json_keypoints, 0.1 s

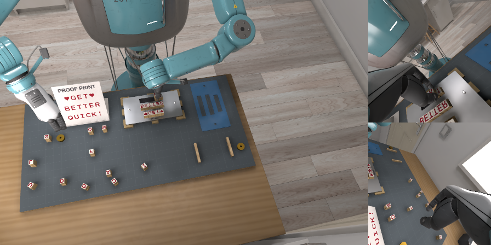R 483 -271 184, 0 0 -100, 91 42 0, 10, tips 15 29 125, 15 64 125, 7 43 74. L 361 22 56, 18 -1 -98, 98 6 18, 3, tips 15 -33 124, 16 -58 126, 7 -44 64. Base. Camera 868 -30 876, -41 14 -90, 22 97 5
{"right": {"points": [482.7, -271.1, 304.1, 469.3, -277.2, 184.0, 496.6, -264.4, 184.1], "thumb": [15.4, 28.7, 124.8], "index": [15.1, 64.4, 125.4], "middle": [6.6, 43.4, 74.2]}, "left": {"points": [339.6, 23.2, 173.9, 372.9, 22.4, 58.0, 349.9, 21.1, 53.8], "thumb": [15.1, -32.8, 124.3], "index": [15.7, -58.2, 125.6], "middle": [6.5, -44.3, 64.1]}, "base": [0.0, 0.0, 0.000]}

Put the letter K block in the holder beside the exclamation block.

{"right": {"points": [482.8, -271.1, 304.0, 469.3, -277.2, 183.9, 496.7, -264.4, 184.0], "thumb": [15.7, 29.2, 124.3], "index": [15.0, 64.2, 125.4], "middle": [6.5, 43.3, 74.2]}, "left": {"points": [354.4, 22.9, 172.3, 373.6, 22.0, 53.5, 353.7, 20.9, 51.9], "thumb": [15.2, -40.1, 122.5], "index": [16.7, -51.3, 123.5], "middle": [6.4, -44.1, 64.4]}}
